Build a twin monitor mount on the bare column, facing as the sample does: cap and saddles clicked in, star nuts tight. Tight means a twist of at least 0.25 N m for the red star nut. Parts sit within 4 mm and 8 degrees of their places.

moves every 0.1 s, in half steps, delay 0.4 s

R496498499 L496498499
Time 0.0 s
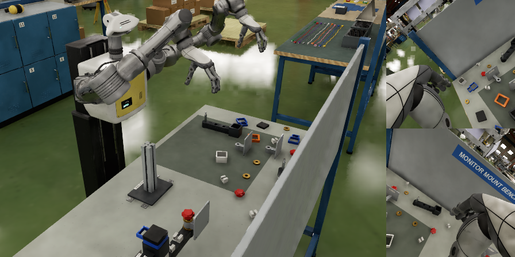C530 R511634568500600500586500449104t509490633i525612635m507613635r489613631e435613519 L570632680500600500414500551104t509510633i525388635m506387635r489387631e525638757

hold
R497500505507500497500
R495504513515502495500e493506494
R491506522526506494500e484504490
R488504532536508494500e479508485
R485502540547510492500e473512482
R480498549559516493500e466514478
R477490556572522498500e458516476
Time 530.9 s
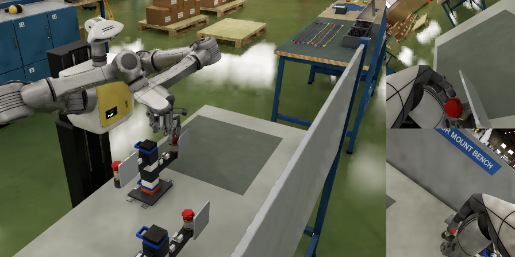C530 R477647504500600500586501450010t515532634i517570635m507547580r489544571e372614486 L482697574499599488488488401044t514480634i526419635m506420634r489453561e516620627

L500498502501470502500
hold
Lr500500501
hold
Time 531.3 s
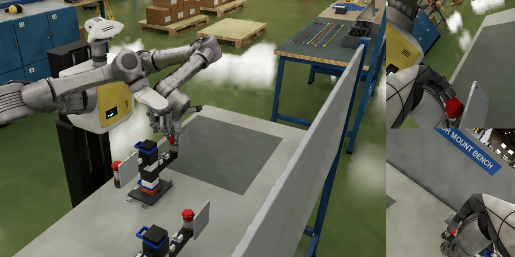C530 R477647504500600500586501450010t515532634i517570635m507547580r489544571e372614486 L482697574503600496553495415045t514480634i526419635m507419635r489456569e518619630

Lt500499500i500501500m500501500
Lt501496500i500505500m500504500
hold
Lt501496500i500505500m500504500
Lt500497500i499500500m500504500
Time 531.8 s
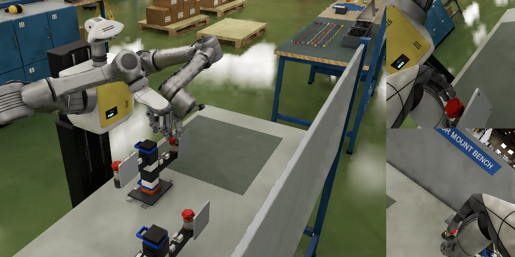C530 R477647504500600500586501450010t515532634i517570635m507547580r489544571e372614486 L482697574503600497560496420045t514480634i526420635m507419635r489456571e518619630

Lt500497500i500499500m500504500
Lt500501500m500504500
Lt500493499i500505499m500503499
Lt502477494i498513497m499510496r500500497
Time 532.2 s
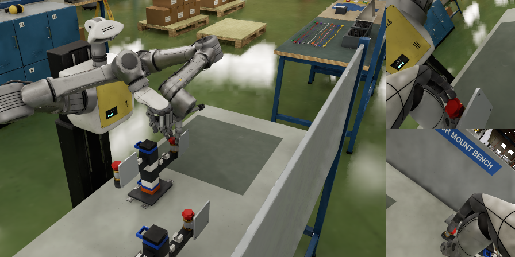C530 R477647504500600500586501450010t515532634i517570635m507547580r489544571e372614486 L482697574502600497560496420036t514476634i526424636m507424635r489456571e518619630

Lt504463487i498520495m499517493
Lt504464486m499517493r500500497
Lt503468488i498518495m499516494r500500497
Lt503468489r500500497
Lt503466488i497519495m500517494r500500497
L499498504500500500500t504462484i496521493m500519492r500499497
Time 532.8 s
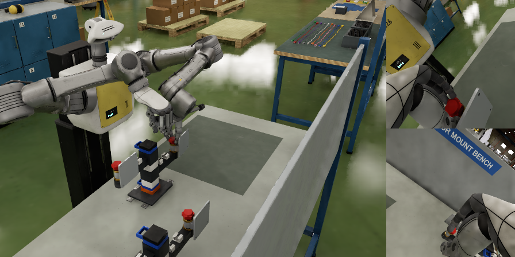C530 R477647504500600500586501450010t515532634i517570635m507547580r489544571e372614486 L482697574502600497560496420031t515473634i526425635m507426634r489456569e518619630

L500498502500502500500t504463485i496520494m500518493r500499497
L500498502500512500500t503468488i497517495m500515494r500499497
L499498504500522500500t503468489r500499497e493502486
L497498503500526500500t502468489
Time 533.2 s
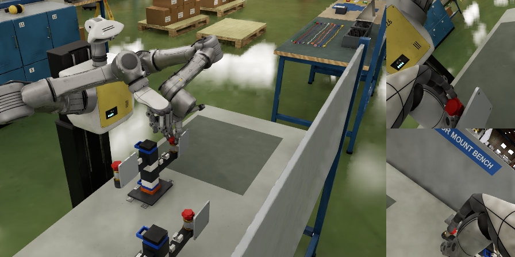C530 R477647504500600500586501450010t515532634i517570635m507547580r489544571e372614486 L482697574502600497560496420030t515473634i527426635m506427635r489456565e518619630

L500498502500528500500t503465487i497519494m499516493r500499499
L499498504498528500500t504461484i497521493m499518492
L499498504498526500500t504457481i497524492m499521491
L498498501500516500500t505455480
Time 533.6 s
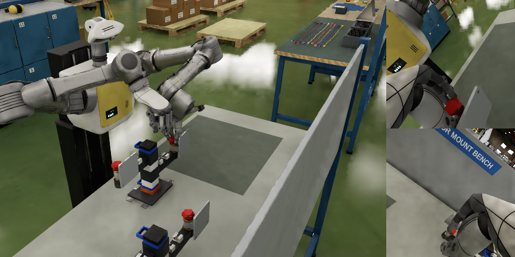C530 R477647504500600500586501450010t515532634i517570635m507547580r489544571e372614486 L482697574502600497551497414031t515473634i526425635m507427635r489455561e517619628

Lt505456480m500521491e494496492
Lt504456480i496524492
L499498504t504456480
L499498504500502498500t504456480
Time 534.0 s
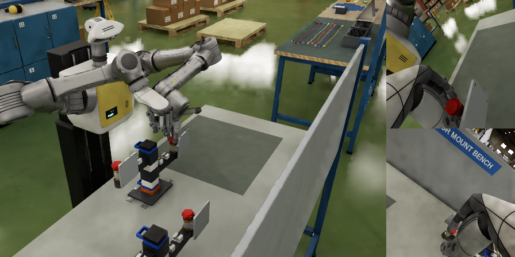C530 R477647504500600500586501450010t515532634i517570635m507547580r489544571e372614486 L482697574501600496534496406030t515473634i526426635m506427635r489454560e517620627

L500498502500512498500t504456480
L500498502500522500500t504456479
L499498504500526500500t504456479
L499498504500528500500t504456480i495525491
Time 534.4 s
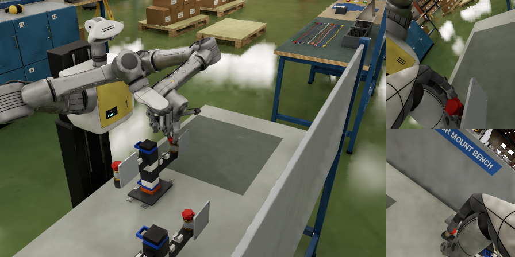C530 R477647504500600500586501450010t515532634i517570635m507547580r489544571e372614486 L482697574501600496532496405030t515472634i527426635m506427635r489454560e516620626

L499498504498528500500t504456480
L499498504498526500500t504456480m500522490e494500490
L499498504500516500500t504456479
L498498501500506500500t504456479
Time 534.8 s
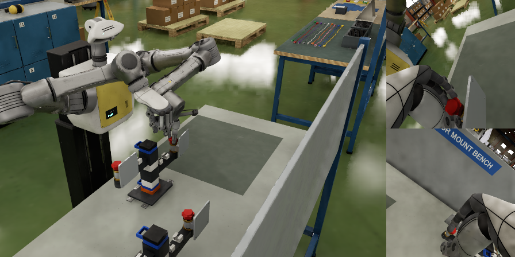C530 R477647504500600500586501450010t515532634i517570635m507547580r489544571e372614486 L482697574501600497517497401029t515472633i527426635m506427635r489454560e515621624

Lt504456479
Lt503457480
L500498502500502500500t503456480
L500498502500512500500t503456480
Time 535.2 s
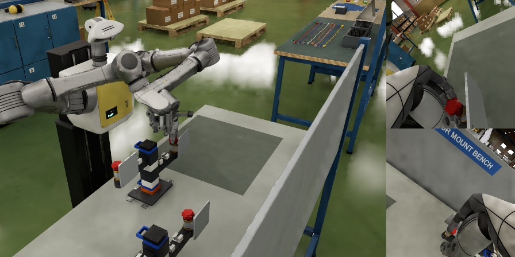C530 R477647504500600500586501450010t515532634i517570635m507547580r489544571e372614486 L482697574500600496502496400030t515472634i526425635m506427635r489454560e514620623

L499498504500522500500t503456480
L499498504500528500500t503457480
L500498502498530500500t503456480e494498492
L500498502498528500500t503456480e487484493
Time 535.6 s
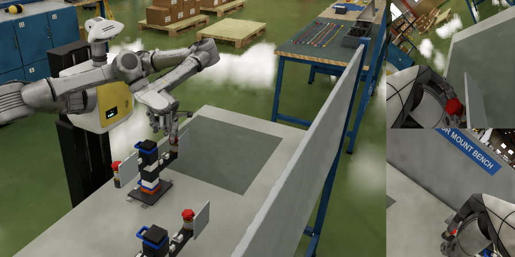C530 R477647504500600500586501450010t515532634i517570635m507547580r489544571e372614486 L482697574500600496498496400030t515472634i526425635m506427635r489454560e514620623

L499498504500526500500t503457480e483474492
L497498503500516500500t503456480
Lt502456480
L500498502500502500500t502457480
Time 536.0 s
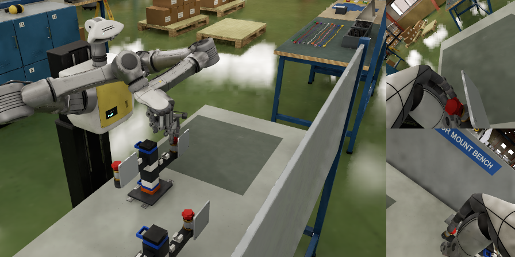C530 R477647504500600500586501450010t515532634i517570635m507547580r489544571e372614486 L482697574499600496478496403030t515472634i525425635m506427635r489454560e513619622

Lt502457480
Lt502457480
L499500504498506500500t502457480
L499500504498518500500t502457480
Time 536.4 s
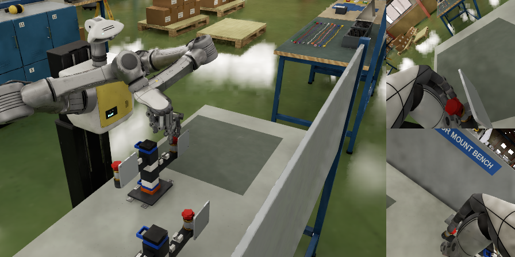C530 R477647504499600500586501450010t515532634i517570635m507547580r489544571e372614486 L482697574499600496471496404030t515472634i525425635m506427635r489454560e512617622

L500498502500526500500t502457480
L500498502500528500500t501457480e497500497
L500498502500530500500t501457480
L500498502500530500500t501457480
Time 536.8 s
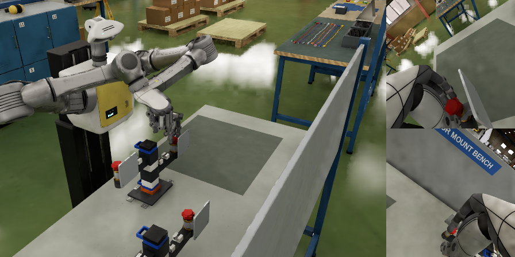C530 R477647504500600500586501450010t515532634i517570635m507547580r489544571e372614486 L482697574499600496468496405030t515472634i525425635m506427635r489454560e512617622

L499500504500524500500t501457480
L499500504498514500500t501457480
Lt501457480
Lt501457480
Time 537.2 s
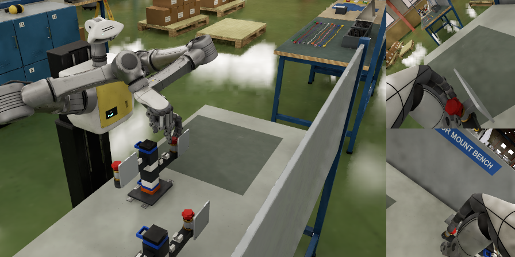C530 R477647504500600500586501450010t515532634i517570635m507547580r489544571e372614486 L482697574498600497447497415030t515472633i525425635m505427635r489454560e512617622

L500498502t500457480
Lt499472491i499516496m501513495
L500498502500502500500t500495499i500503499m500503499
L500500502500500500500t500501500i500499500m500499500
L500500502500498500500
L500498502500494500500t500500499i499500500
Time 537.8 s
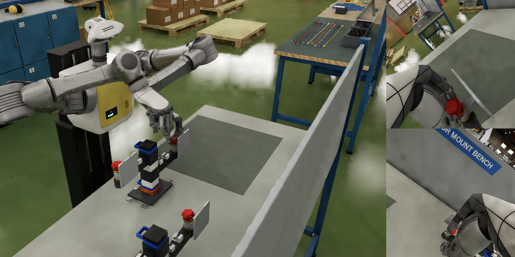C530 R477647504500600500586501450010t515532634i517570635m507547580r489544571e372614486 L482697574498600497443496418030t515472634i526425635m505427635r489454560e512617622

L497498503500482500500t500500499i499499500m500499500
L497500503500468500500t500503500i500496500m500497500
L500498502500450500500t499507500i500493500m501492500r500502504e497496497
L500498502500432500500t499506501r500503507
L500498502498420500500t499503501i500498500m501497500r500502507
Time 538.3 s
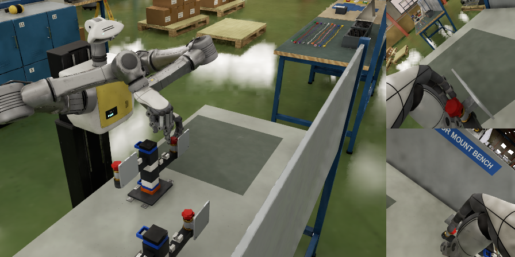C530 R477647504500600500586501450010t515532634i517570635m507547580r489544571e372614486 L482697574498600497446496416035t514475634i525423636m505425635r489454560e512617622

L499500504500416500500t500500501i501502500m501501500r500500506e511502515
L501498504500414502500t500499500r500500504
L500496502500420502500t500499500e516498526
L500498502500436502500i500501500
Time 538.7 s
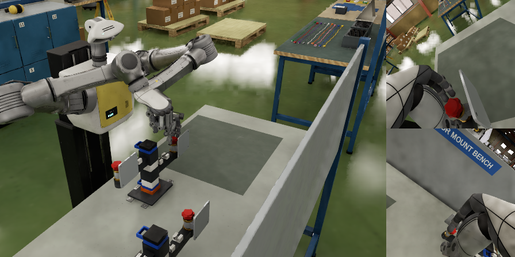C530 R477647504500600500586501450010t515532634i517570635m507547580r489544571e372614486 L482697574500600496480496402047t514480633i525416636m506418635r489456564e512616622

L500498502500454500500
L499498504500478500500e504498509
hold
L500498502
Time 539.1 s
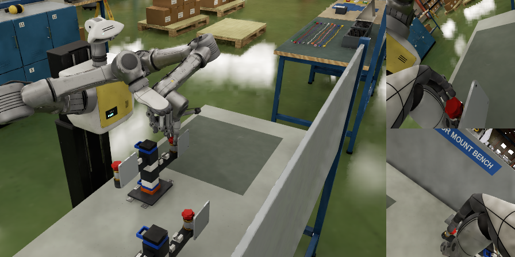C530 R477647504500600500586501450010t515532634i517570635m507547580r489544571e372614486 L482697574502600497542496409045t514480634i526418636m507419635r489457571e514616627

hold
hold
Lt500499500i500502500m500501500
Lt501495500i500505500m500504500
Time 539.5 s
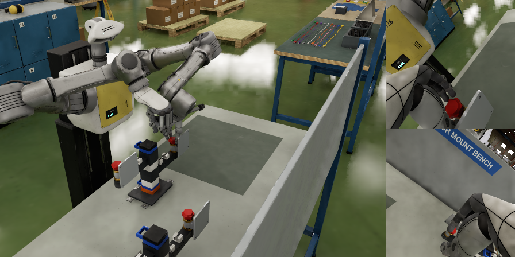C530 R477647504500600500586501450010t515532634i517570635m507547580r489544571e372614486 L482697574503600497560496420045t514480634i526419636m507419635r489457571e516615629

Li500506500m500505500
Lt501495500i500506500m500505500
Lt501496500i500501500m500505500
Lt500499500m500505500
Lt500495499i499505499m500502499
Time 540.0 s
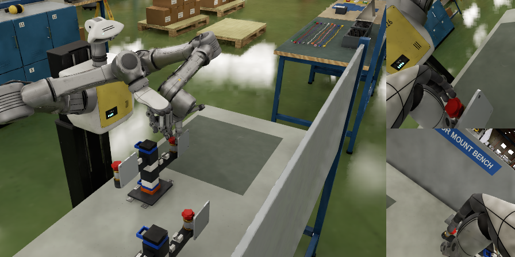C530 R477647504500600500586501450010t515532634i517570635m507547580r489544571e372614486 L482697574502600497560496420039t514477634i526422636m507421635r489457571e516615629

Lt502477493i498515496m500510496r500499498
Lt504465487i498520494m499516493r500500497
Lt503466487r500500497
Lt503465487i497520494m499516494r500500497
Lt503465487i497521494r500500497
Lt504464486m500517494r500500497
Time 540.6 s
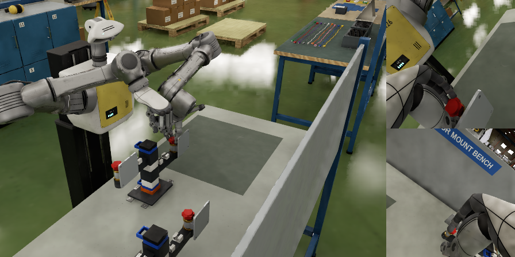C530 R477647504500600500586501450010t515532634i517570635m507547580r489544571e372614486 L482697574502600497560496420031t515473634i526425635m507426635r489456569e516615629

Lt504463485i497522493r500499497
Lt504462484m499517493r500499497
Lt505456480i496526491m499521491r500499497
L499498504498508500500t505455479
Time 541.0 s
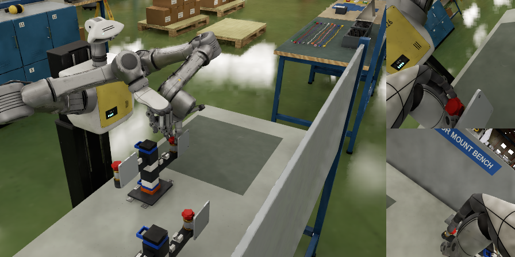C530 R477647504500600500586501450010t515532634i517570635m507547580r489544571e372614486 L482697574502600497560497420030t515472634i526425635m507426635r489456565e516615629

L499498504498520500500t505455479i496527491r500499498
L499500504500526500500t505455479
L499500504500528500500t505455479r499498499e491504484
L499498504500530500500t505455479
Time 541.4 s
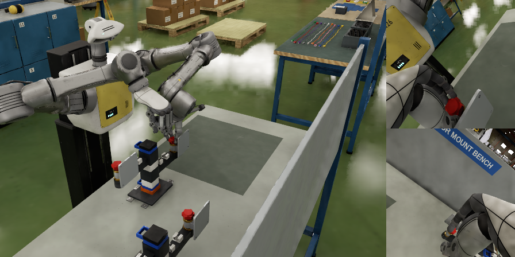C530 R477647504500600500586501450010t515532634i517570635m507547580r489544571e372614486 L482697574502600497558496418030t515472634i526425635m507427635r489455562e516615629

L499498504500530500500t505455479
L499500504500520500500t505455479
Lt505455479
Lt505455479
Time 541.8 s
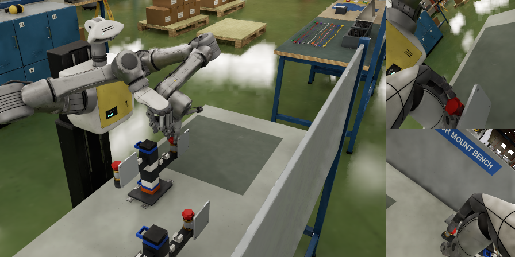C530 R477647504500600500586501450010t515532634i517570635m507547580r489544571e372614486 L482697574501600497543496410030t515472634i525424636m506427635r489454560e515616627

L501498504499504498500t505455479
Lt504455479
L499498504500504500500t504455479
L499498504500512500500t504455479
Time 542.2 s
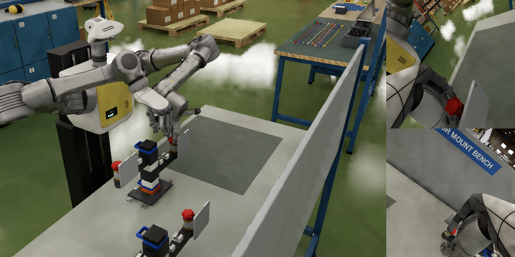C530 R477647504500600500586501450010t515532634i517570635m507547580r489544571e372614486 L482697574501600497534497406030t515472634i525424636m506427635r488453560e514616626

L501498504500524500500t504455479
L501498504498530500500t504455479e493500488
L499500504498532500500t504455479
L499500504500532500500t504455479
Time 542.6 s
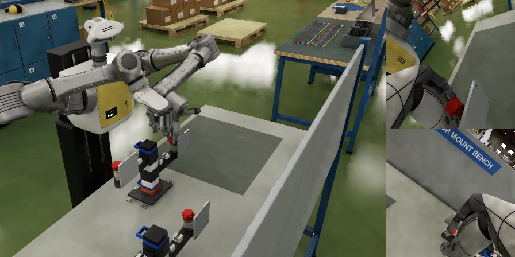C530 R477647504500600500586501450010t515532634i517570635m507547580r489544571e372614486 L482697574501600497533497405030t515472634i525424636m506427635r488453560e514616626

L499500504500530500500t504455479
L501498504500522498500t503455479
Lt503455478
Lt503455478m500517492
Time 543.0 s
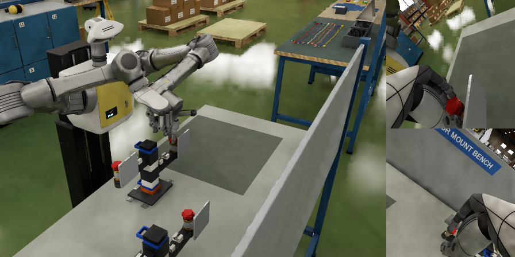C530 R476647504500600500586500450010t515532634i517570635m507547580r489544571e372614486 L482697574500600496511496401030t515472634i525424636m506427635r488453560e513617624

Lt503455478
Lt503455478
L503500503498510500500t503455478
L503500505498520500500t503455479
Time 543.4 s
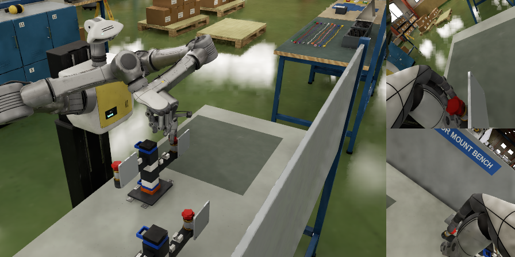C530 R476647504500600500586500450010t515532634i517570635m507547580r489544571e372614486 L481697574500600497501497400029t515472634i525424636m506430634r488453560e512617623

L505498505498526500500t503456479i497528490e497500495
L505500503500528500500t502455479m500515493
L505500503500528500500t502455479
L505500503498528500500t502456479m500514494
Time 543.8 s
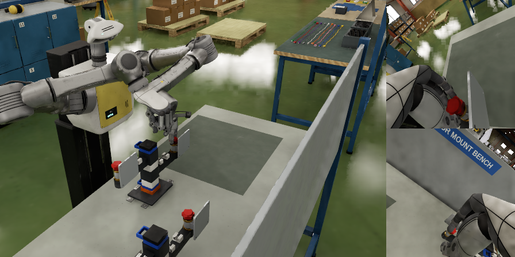C530 R476647504500600500586501450010t515532634i517570635m507547580r489544571e372614486 L481697574500600496494496400028t515472634i525424636m506430634r488453560e512617622

L507500504498520500500t502456479m500513494
Lt502455479
Lt502456479m500509496
Lt502456479
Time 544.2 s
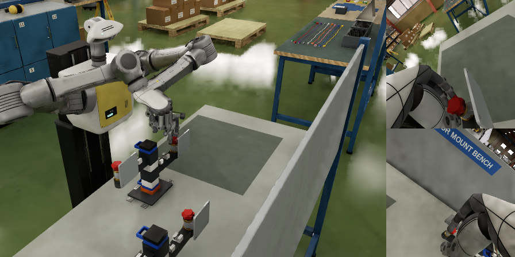C530 R476647504500600500586500450010t515532634i517570635m507547580r489544571e372614486 L481697574499600497474496403027t515471634i525424636m506433633r488453560e512617622

Lt501461483i498524492m500508496
Lt499483495i499510497m500503498
Lt500501500i499500500m501500500
L508500500i500499500m500499500
hold
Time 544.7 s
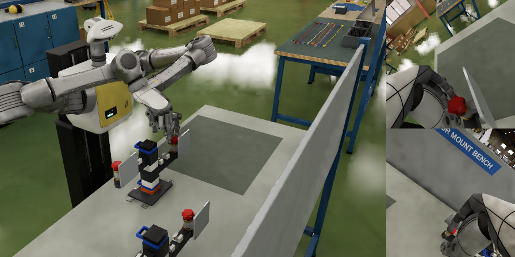C530 R476647504500600500586500450010t515532634i517570635m507547580r489544571e372614486 L481697574499600497470496405025t515471633i525425635m505434633r488453560e512617622

Lt500499500i500499500m500499500
Lt500500499i500498500m501498500
Lt499504499i500494500m501492500r500501502
Lt499508500i500492500m502486501r501503506
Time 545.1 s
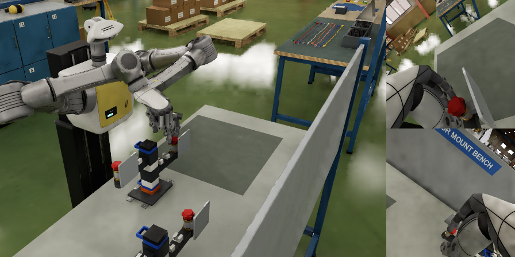C530 R477647504500600500586501450010t515532634i517570635m507547580r489544571e372614486 L481697574499600497470496405030t514474634i525423636m505433633r488453560e512617622

Li500495500m502486501r501503507
Lt500502501i500499500m502491501r501502507
Li501502500m500499501r500501505
Li501503500
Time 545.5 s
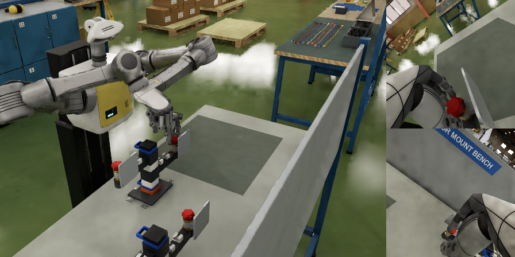C530 R477647504500600500586501450010t515532634i517570635m507547580r489544571e372614486 L482697574499600496470496405038t514477633i525419636m505426634r488454561e512617622

Lm500503500r500500502
hold
Lt500499500
L499500504500482500500e498496500
